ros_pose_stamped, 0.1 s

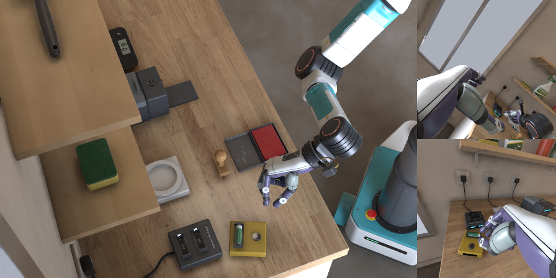R 576 -328 140, 55 0 -84, 15 -98 10, 8, tips 15 36 122, 24 59 122, 6 58 123, -9 32 79, -18 32 70. L 516 44 300, -1 -99 -16, -100 3 -9, 93, tips 15 10 122, 21 -103 119, 4 -105 123, -13 -106 119, -28 -102 98. Camera 1232 -144 1435, -49 -25 -84, -42 91 -3
right_pose: {position: {x: 0.5756, y: -0.3284, z: 0.1396}, orientation: {x: 0.955, y: 0.084, z: 0.284, w: 0.026}}
right_gripper: {position: 0.0076}
right_thumb: {thumb_x: 0.0154, thumb_y: 0.0361, thumb_z: 0.1220}
right_index: {index_x: 0.0237, index_y: 0.0590, index_z: 0.1220}
right_middle: {middle_x: 0.0059, middle_y: 0.0585, middle_z: 0.1233}
right_ring: {ring_x: -0.0086, ring_y: 0.0318, ring_z: 0.0788}
right_little: {little_x: -0.0181, little_y: 0.0318, little_z: 0.0704}
left_pose: {position: {x: 0.5162, y: 0.0437, z: 0.3002}, orientation: {x: 0.511, y: -0.566, z: 0.476, w: 0.439}}
left_gripper: {position: 0.0931}
left_thumb: {thumb_x: 0.0150, thumb_y: 0.0097, thumb_z: 0.1220}
left_index: {index_x: 0.0213, index_y: -0.1034, index_z: 0.1191}
left_middle: {middle_x: 0.0040, middle_y: -0.1049, middle_z: 0.1229}
left_ring: {ring_x: -0.0126, ring_y: -0.1056, ring_z: 0.1194}
left_little: {little_x: -0.0284, little_y: -0.1015, little_z: 0.0984}

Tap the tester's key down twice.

finished: true
